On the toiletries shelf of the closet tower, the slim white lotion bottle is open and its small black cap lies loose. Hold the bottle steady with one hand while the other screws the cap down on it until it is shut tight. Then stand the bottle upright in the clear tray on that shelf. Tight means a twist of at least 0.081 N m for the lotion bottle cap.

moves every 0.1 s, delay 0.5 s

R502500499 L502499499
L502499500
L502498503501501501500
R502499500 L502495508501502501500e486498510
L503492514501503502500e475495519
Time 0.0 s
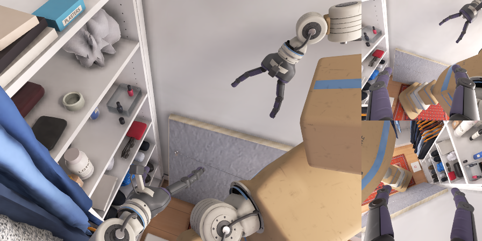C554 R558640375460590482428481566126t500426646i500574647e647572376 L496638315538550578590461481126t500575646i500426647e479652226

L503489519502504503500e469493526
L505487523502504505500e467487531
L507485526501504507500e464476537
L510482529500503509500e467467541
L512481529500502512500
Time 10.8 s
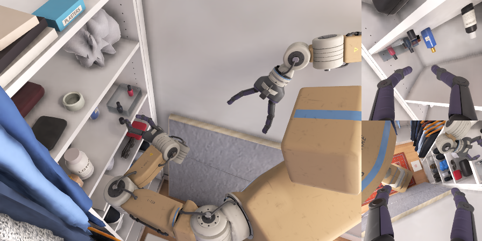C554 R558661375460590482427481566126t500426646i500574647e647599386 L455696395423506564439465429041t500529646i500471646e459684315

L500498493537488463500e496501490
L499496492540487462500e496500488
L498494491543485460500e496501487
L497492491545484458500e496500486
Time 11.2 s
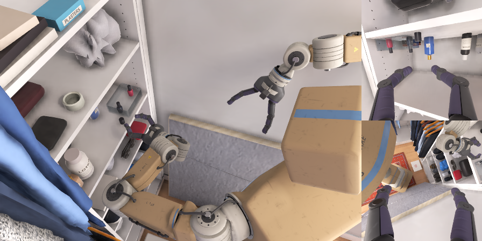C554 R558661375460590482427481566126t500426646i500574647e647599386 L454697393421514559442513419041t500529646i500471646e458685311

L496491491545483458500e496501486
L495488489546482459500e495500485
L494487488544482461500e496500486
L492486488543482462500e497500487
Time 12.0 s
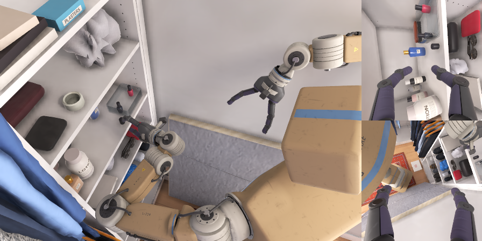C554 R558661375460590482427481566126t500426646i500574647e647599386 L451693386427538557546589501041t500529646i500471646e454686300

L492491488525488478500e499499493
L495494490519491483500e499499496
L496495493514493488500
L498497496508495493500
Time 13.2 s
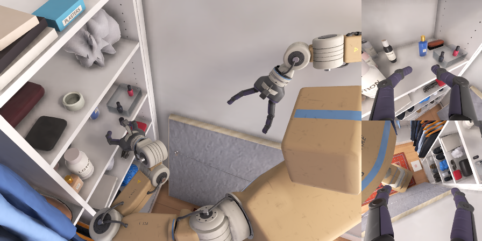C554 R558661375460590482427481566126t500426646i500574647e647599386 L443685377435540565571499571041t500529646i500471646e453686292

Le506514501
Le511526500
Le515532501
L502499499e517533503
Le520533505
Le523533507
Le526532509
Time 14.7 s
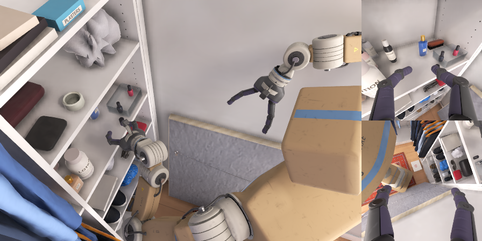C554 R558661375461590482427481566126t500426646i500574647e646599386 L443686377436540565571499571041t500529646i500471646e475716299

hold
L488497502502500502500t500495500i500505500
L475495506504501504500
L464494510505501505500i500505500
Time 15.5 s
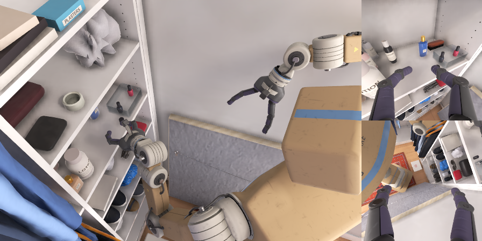C554 R558661375460590482427481566126t500426646i500574647e646599386 L440685378435538566571499571036t500526646i500474646e488721308

L452496495502494503500e473490494
L452497491501492502500e469489489
L453498490501490501500
L454498490501490500500
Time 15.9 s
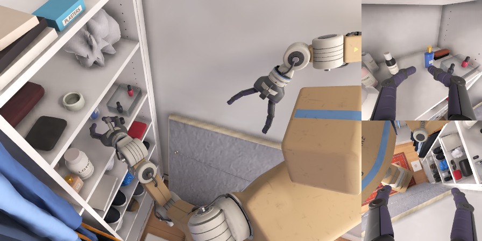C554 R558661376460590482428481566126t500426646i500574647e646599386 L420682384433527569572500570027t500522646i500479646e495719320

L454498489500490500500
L456498486499490500500
L457498482499489500500
L458499478499489499500
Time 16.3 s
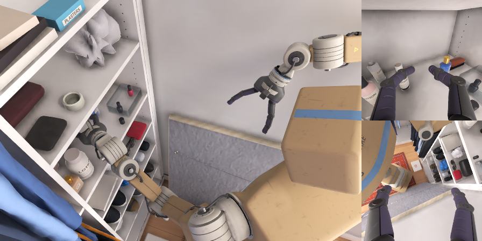C554 R558661375460590482428481566126t500426646i500574647e647599386 L400682382426524563564500576029t500523646i500477646e484714318

L461500475499490498500e479480494
L462500474499490498500
L463501474499490497500
L469505481498492495500
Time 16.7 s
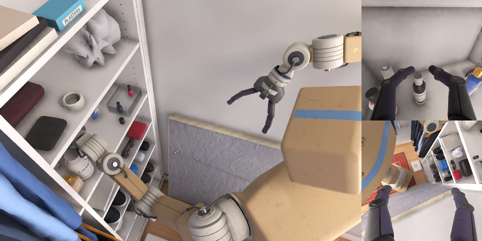C554 R558661375460590482428481566126t500426646i500574647e647599386 L383682378419525553555500584029t500523646i500477646e474707316

L476508487496494492500
L484508492496497492500
L490506495497498494500
L497503498499499497500
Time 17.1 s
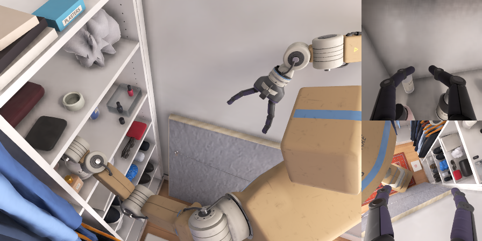C554 R558661375460590482428481566126t500426646i500574647e647599386 L366683369413528541542499591029t500523646i500477646e466699315

hold
hold
hold
hold
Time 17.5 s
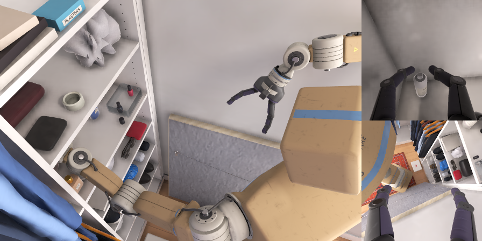C554 R558661375460590482428481566126t500426646i500574647e647599386 L355687364414540533536500593029t500523646i500477646e462690316

hold
hold
L503498499
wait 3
L502502499499500498500
L502505499499500496500
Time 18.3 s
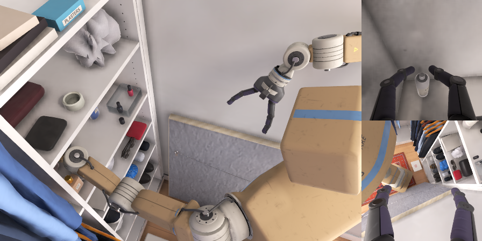C554 R558661375461590482427481566126t500426646i500574647e647599386 L355687364414540532535500594029t500523646i500477646e461689316

L502507499498500495500
L503507499498501495500
L503505499498501495500
L502504499499500496500
L502502499
L503501499500500499500
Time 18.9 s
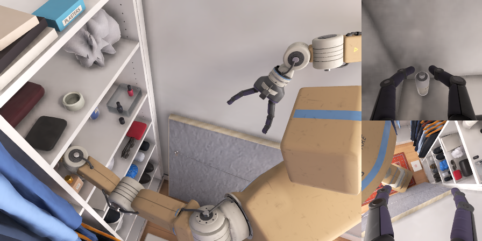C554 R558661375460590482427481566126t500426646i500574647e647599386 L355689364416544532535500594029t500523646i500477646e461688316

L503500499
hold
hold
Lt500495500i500504500
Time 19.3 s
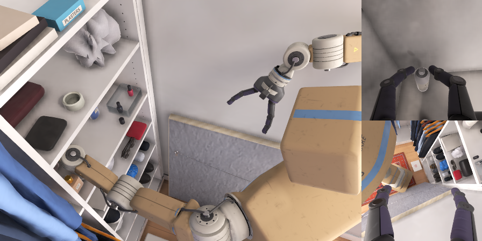C554 R558661375460590482427481566126t500426646i500574647e647599386 L355692363419550531536499593029t500523646i500477646e460685317

hold
Lt500495500i500505500
L502499499t500494500i500505500
Lt500494500i500505500
Lt500494500i500505500
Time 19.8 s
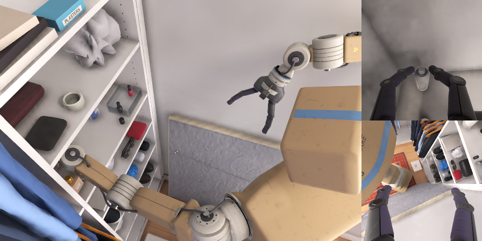C554 R558661375460590482427481566126t500426646i500574647e647599386 L355693363419550531536499593029t500523646i500477646e460685317

Lt500497499i500503499
Lt500493497i500510496
Lt500489495i500517493
Lt500487494i500519492
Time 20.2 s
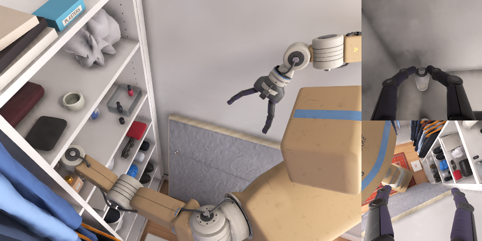C554 R558661375460590482427481566126t500426646i500574647e647599386 L355692363419550531536499593017t500516646i500482647e460685317

hold
hold
hold
hold
hold
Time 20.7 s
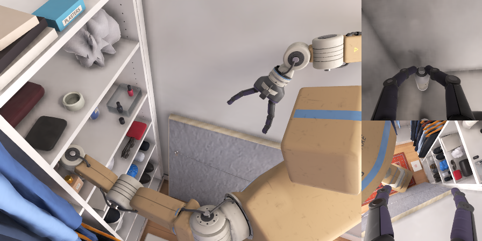C554 R558661375460590482427481566126t500426646i500574647e647599386 L355692363419550531536499593016t500515647i500482647e460685317

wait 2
L502498499
L502497499
L502496499500500501500t500490495i500517493
L503494499500500502500t500494497i500511496
L503494499501500502500t500495498i500509497
L503495499501500502500
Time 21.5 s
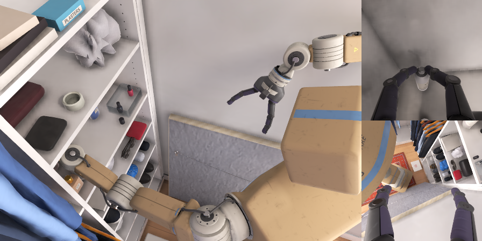C554 R558661375460590482427481566126t500426646i500574647e647599386 L355692363419550531536499593016t500514646i500482647e460685317

Lt500498500i500504499
Lt500500503i500499503
Lt500500502i500499503
Lt500498501i500500502
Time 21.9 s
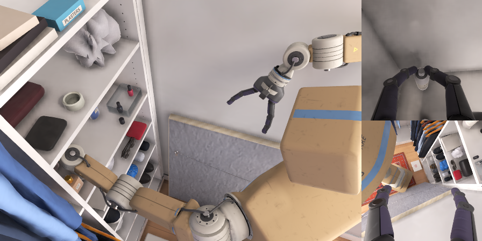C554 R558661375460590482427481566126t500426646i500574647e647599386 L355691363419549531536500593002t500509644i500490644e460686317

Lt500496500i500504500
Li500505500
Lt500497499i500505498
Lt500492496i500512494
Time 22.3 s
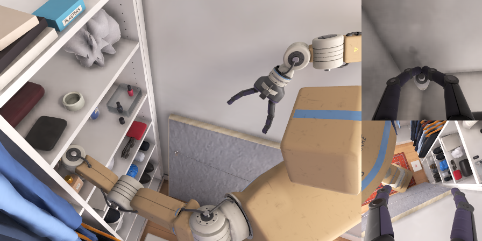C554 R558661375460590482427481566126t500426646i500574647e647599386 L355691363418548532536500593001t500508646i500491645e461686317

L500499500t500487494i500518491
L498499500499500500500i500518491
L497498501
L496498501
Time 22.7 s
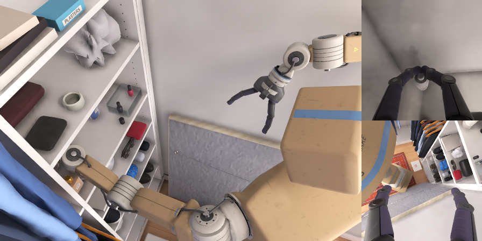C554 R558661375461590482427481566126t500426646i500574647e647599386 L355691363418548532536500593000t500506646i500492647e461686317

L496498501
L497499501
L497498501t500488494
L498498500
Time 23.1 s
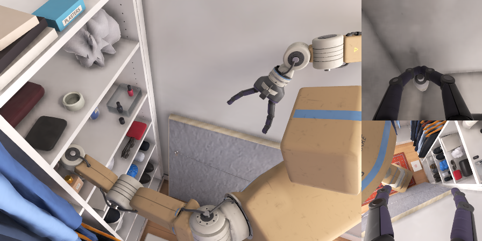C554 R558661375460590482427481566126t500426646i500574647e647599386 L354691364418548531536501593000t500504646i500494646e460684317

L500499499
hold
hold
Lt500492495i500513494
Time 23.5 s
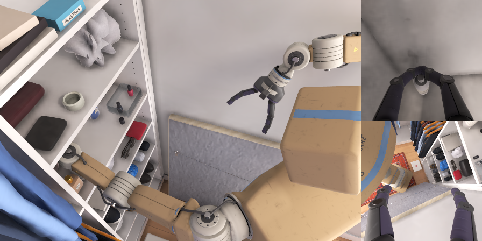C554 R558661375460590482427481566126t500426646i500574647e647599386 L351691365418548531536501593000t500505646i500494646e459679318

Lt500497497i500508496
L503498499t500512500i500491500
Lt500526500i500474501
Li500470501
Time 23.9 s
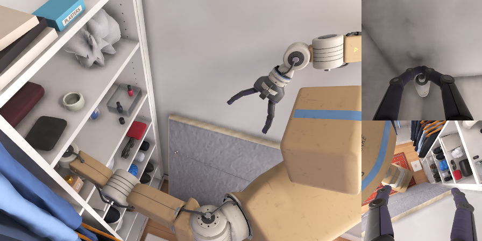C554 R558661375460590482427481566126t500426646i500574647e647599386 L350691365418548531536500593000t500505646i500494646e458678318

Lt500519500
Li500490500
Lt500504500
hold
hold
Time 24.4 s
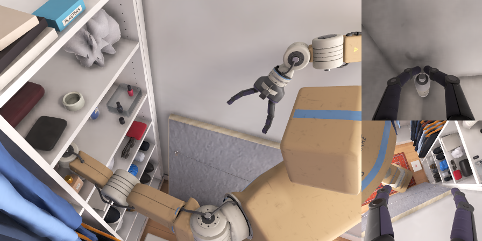C554 R558661375460590482427481566126t500426646i500574647e647599386 L350691365418548531536500593027t500524646i500480647e458678318

L504499498
L504499498500500499500t500499500i500501500
L504499498
L504499498
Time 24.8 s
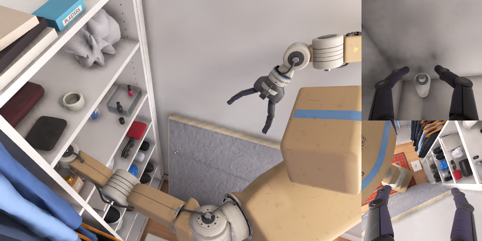C554 R558661375460590482427481566126t500426646i500574647e647599386 L350691365418548531536500593054t500536646i500465647e458678318

L505500499
L505501499500500499500
L505501498499501498500
L505501498
L505502498499500498500
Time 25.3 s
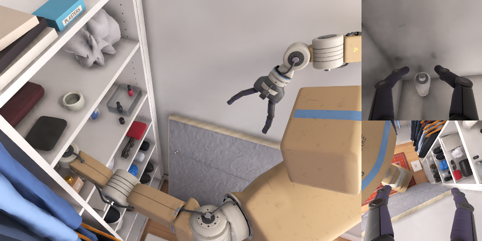C554 R558661375460590482427481566126t500426646i500574647e647599386 L351691365419549531536500593053t500535646i500465647e459679318

L505503498499500498500
L504503498499500498500
L504504498499500497500
L504504498499500497500
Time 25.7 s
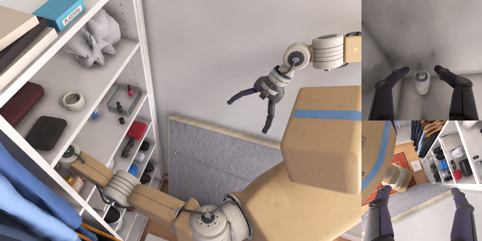C554 R558661375460590482427481566126t500426646i500574647e647599386 L352692364420551531537500593053t500535646i500466647e459680318

L505504498499501497500
L504503499499501497500
L504503499499500497500
L504503499499500498500
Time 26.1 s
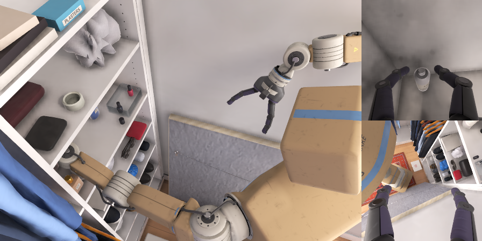C554 R558661375460590482427481566126t500426646i500574647e647599386 L353694364422554530537500593053t500535646i500466647e459679318

L504503498499500498500
L503503498499501497500
L503502499
L503500499
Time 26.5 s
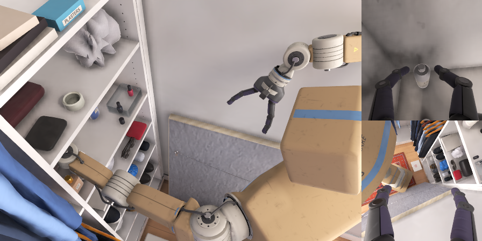C554 R558661375460590482427481566126t500426646i500574647e647599386 L353696364424558530537500593053t500535646i500466647e458677318

hold
hold
hold
hold
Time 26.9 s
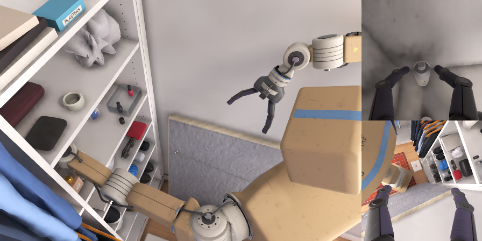C554 R558661375460590482427481566126t500426646i500574647e647599386 L353698364426561530538500593053t500535646i500466647e458675318

hold
hold
L504498498
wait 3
L503500500t500495500i500506500
hold
L503500500t500495500i500506500
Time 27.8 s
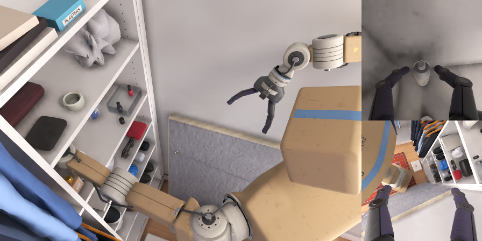C554 R558661375460590482427481566126t500426646i500574647e647599386 L354698364427561530538500593053t500535646i500466647e458676318

Lt500495500i500506500
Lt500495500i500506500
Lt500495500i500506500
Lt500495500i500503500
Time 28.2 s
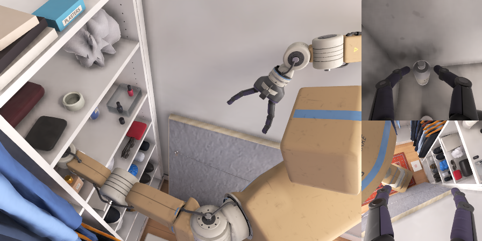C554 R558661375460590482427481566126t500426646i500574647e647599386 L354699364427561530538500593044t500531646i500470647e458676318

Lt500496499i500507498
Lt500490497i500517494
L503497499t500484494i500527489
L505491500502500504500t500483493i500527489
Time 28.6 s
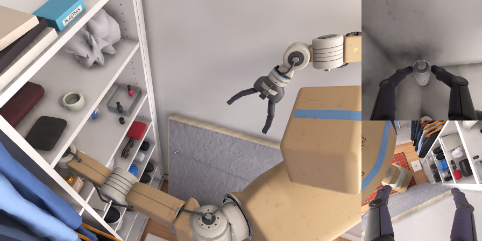C554 R558661375461590482427481566126t500426646i500574647e647599386 L354699364427561530538500593035t500526646i500475647e458675318

L507484502503500508500t500482493
L511478505505500512500t500483494i500527490
L513473509506500514500
L516479517505503512500
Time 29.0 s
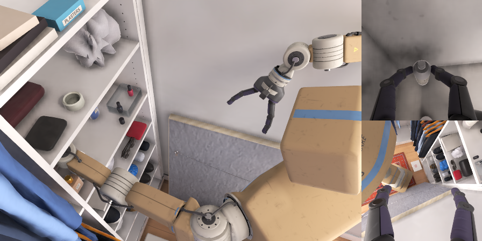C554 R558661375461590482427481566126t500426646i500574647e647599386 L354698364426561530538500593031t500524646i500477646e458675318

L517487526504506509500
L518493531503508507500
L519496532502509505500
L522497531502509504500
